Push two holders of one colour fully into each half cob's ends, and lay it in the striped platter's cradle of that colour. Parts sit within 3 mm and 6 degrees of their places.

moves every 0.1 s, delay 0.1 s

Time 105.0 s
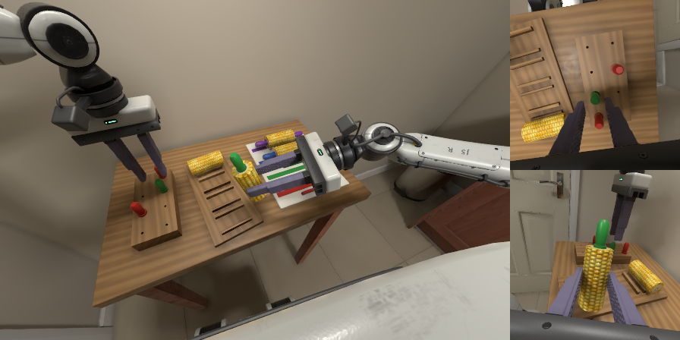C548 R495578310407534489489501599042e624548282 L439581319500600500407500463034e394499259 E484549

R500500500478508498500 L500516500
R500499501466512496500 L500524500
R500500500457516495500 L500527500
R500500500452518495500 L500524499
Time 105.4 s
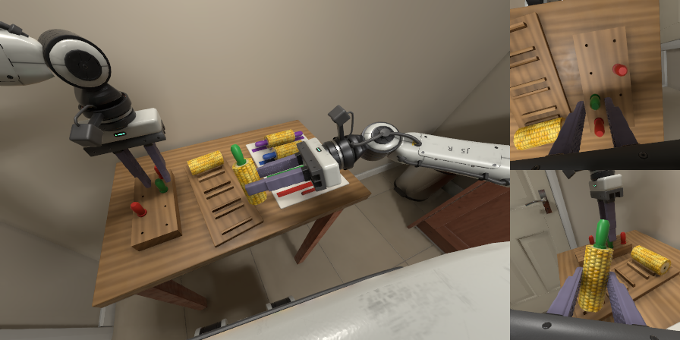C548 R495578310407534489504539592042e624547283 L439589319500600500407500463034e394502261 E484549

R500500500449518495500 L500517500500500500466
R500499500448518494500 L500509500e502500502
R500499500449519494500 Le502498500
R500499500449519494500
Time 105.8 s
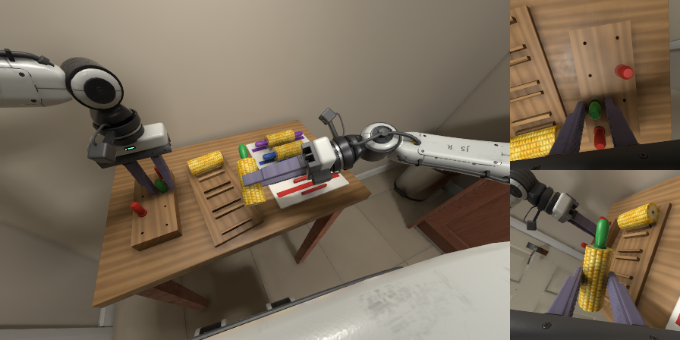C548 R495578310407534489528589535042e624546283 L439595319500600500407500463029e394505263 E484549

R500500499448519494500
R500500500448519494500
R500500500449518494500e500493502 L500498500
R500500501449518494500 L500492500
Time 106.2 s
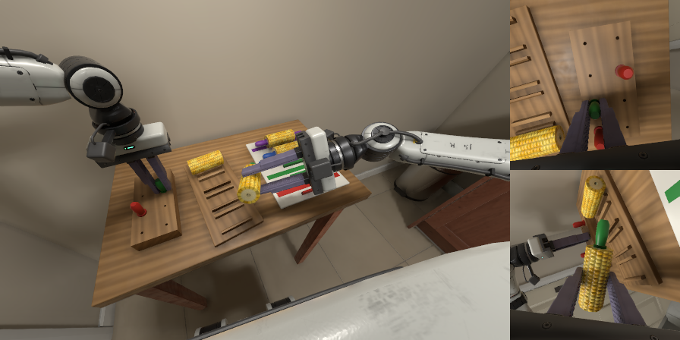C548 R495577310407534489535582455042e624544284 L439594319500600500407500463017e394504263 E484549

R500499500449519494500 L500484500
R500499500454517495500 L500474500
R501500500461514496500 L501466500500500499500
R501502500475509497500 L501458500500500497500
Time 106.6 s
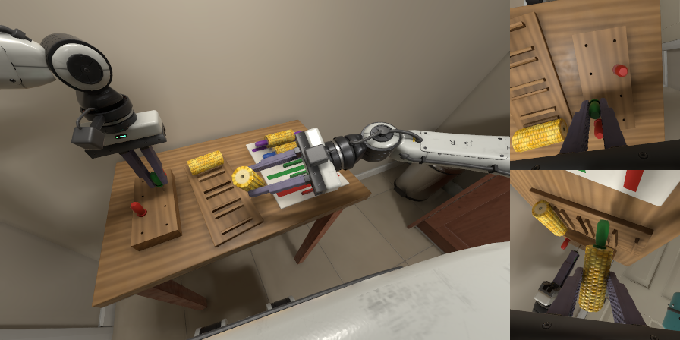C548 R495577310406534489520527406042e624541284 L439586319500600500407500463017e394502261 E484549

R500503500489504498500 L502452500501500494500e497486486
R499505499494502499500 L505448500501500493500e498485486
R500507500493502499500 L511451498501500493500e500488490
R501507500493503499500 L526464495500500492500e505490496
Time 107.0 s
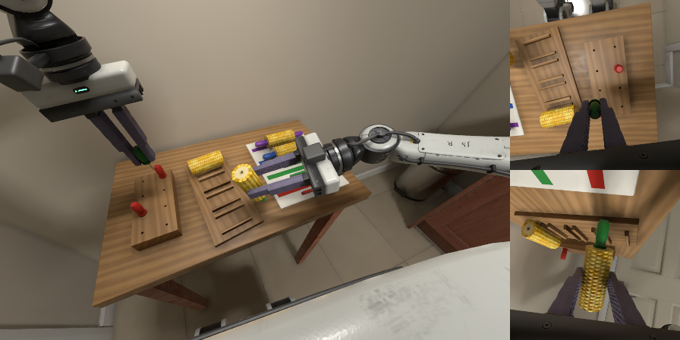C548 R495579310407534489514507401042e624541285 L440565318509600502407509463017e392496255 E484549

R500506500495502500500 L541478493500500492500e509492502
R500506500497501500500 L550489491501500493500e511494506
R500506500 L553496490501500493500e511495507
R500504499 L553499489501500492500e512496508
